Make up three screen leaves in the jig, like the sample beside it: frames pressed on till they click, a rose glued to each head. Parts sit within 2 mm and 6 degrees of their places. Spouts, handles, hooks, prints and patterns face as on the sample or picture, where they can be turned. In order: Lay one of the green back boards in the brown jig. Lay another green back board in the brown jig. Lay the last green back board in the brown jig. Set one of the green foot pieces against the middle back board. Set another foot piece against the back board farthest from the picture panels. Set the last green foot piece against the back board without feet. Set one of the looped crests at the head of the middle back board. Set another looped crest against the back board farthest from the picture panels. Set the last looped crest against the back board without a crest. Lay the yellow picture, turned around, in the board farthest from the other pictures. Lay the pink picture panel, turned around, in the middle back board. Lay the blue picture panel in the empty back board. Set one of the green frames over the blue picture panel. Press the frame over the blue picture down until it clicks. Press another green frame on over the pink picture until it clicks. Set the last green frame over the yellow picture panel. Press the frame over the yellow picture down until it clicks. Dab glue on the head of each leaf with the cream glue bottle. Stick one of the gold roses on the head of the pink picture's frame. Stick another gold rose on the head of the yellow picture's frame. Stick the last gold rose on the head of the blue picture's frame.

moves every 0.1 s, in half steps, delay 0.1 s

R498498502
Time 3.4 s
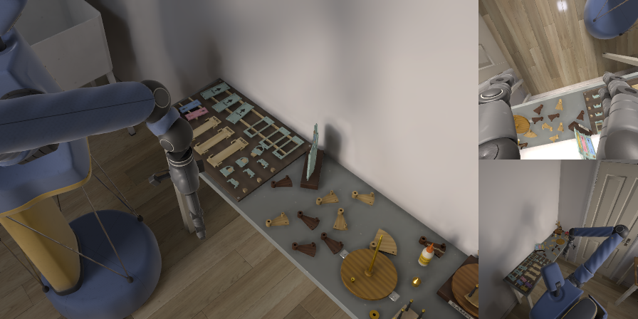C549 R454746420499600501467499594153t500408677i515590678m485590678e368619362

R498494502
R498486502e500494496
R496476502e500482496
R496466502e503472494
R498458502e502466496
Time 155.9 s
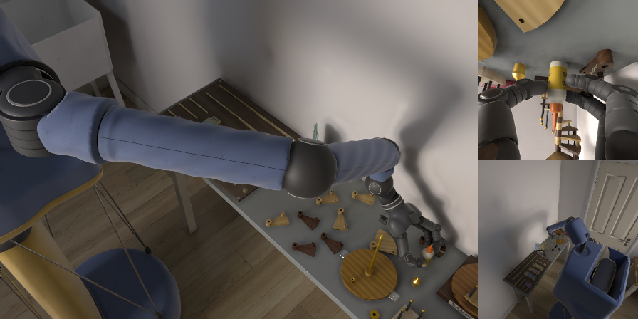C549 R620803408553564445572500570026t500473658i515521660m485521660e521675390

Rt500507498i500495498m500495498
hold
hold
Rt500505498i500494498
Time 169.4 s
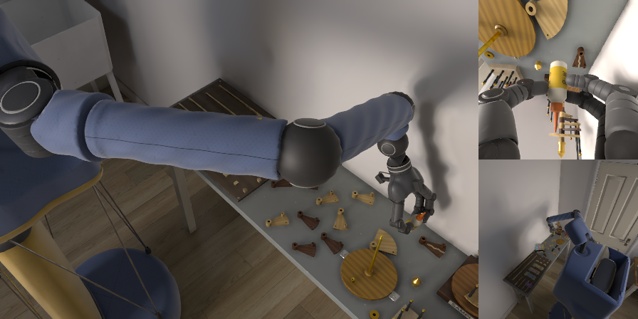C549 R609778419535585460574501567023t500475659i515521660m485520660e519651379

R539570462479494477500e514558550
R520544480e508538537
R505514495495498493500
hold
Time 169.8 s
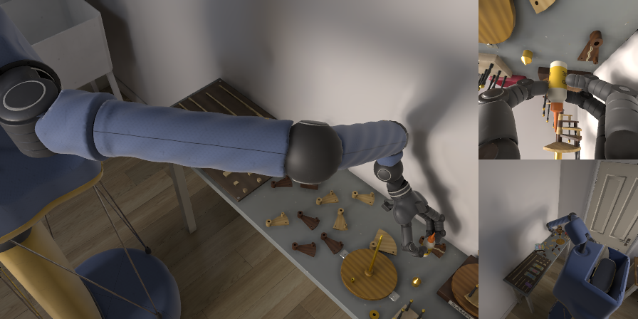C549 R618791410546573450572501569023t500475659i515521660m485520660e521660387

hold
R502526496498498498500e500544504
R507554493496498496500e498576504
R505556493496498496500e497576508
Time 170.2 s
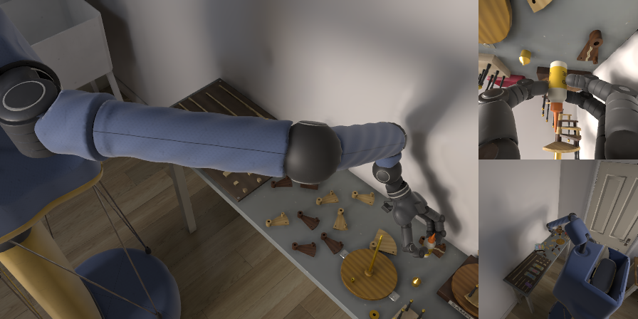C549 R619793410548572450572500569023t500475659i515521660m485520660e522663388

R500536498t500504498i500496498m500497499e497548506
R496514502t500501499i500498499m500499499
R496498500t500499500i500501500m500501500
R496496500500500500500t500498500i500502500m500502500
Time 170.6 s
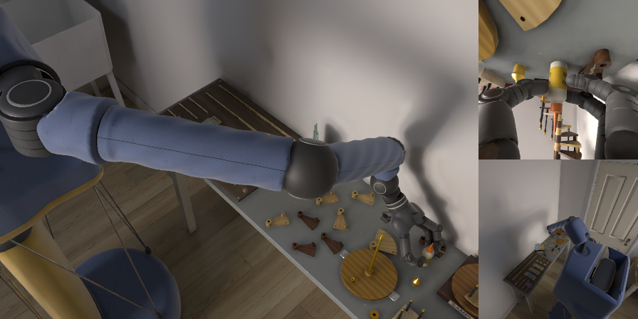C549 R620803409550570449572500570024t500474659i515521660m485520660e521672387

Rt500497500i500504500m500503500
Rt500495500i500505500m500504500
Rt500490501i500511500m500512500
Rt500493500
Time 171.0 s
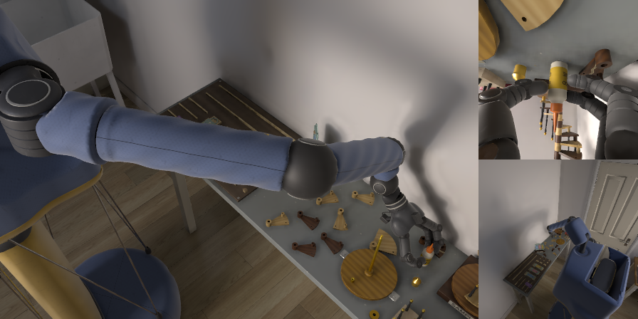C549 R620803409550570449572500570030t500471659i515524660m485523660e521672387

Rt500496500
Rt500500499
hold
hold
